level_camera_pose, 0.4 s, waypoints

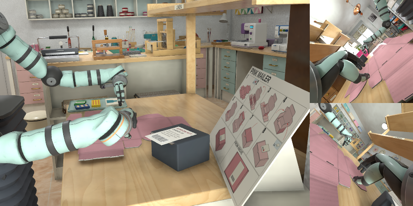R -83 303 831, 14 79 60, 18 -62 77, 22, tips 13 22 105, 18 56 105, 3 56 105. L -149 303 1169, 13 79 -60, -16 62 77, 22, tips 13 -23 104, 18 -57 105, 3 -57 105. Base. Camera 1142, -1 26 97, 100 3 0
R479576458514579560518438577022t500500500i500500500m500500500 L463576542513579440484562577022t500500500i500500500m500500500 B500500500

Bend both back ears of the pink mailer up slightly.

R480584459509579561512439578022t499501499m500500501 L464584541513579440484562577022 B499500500
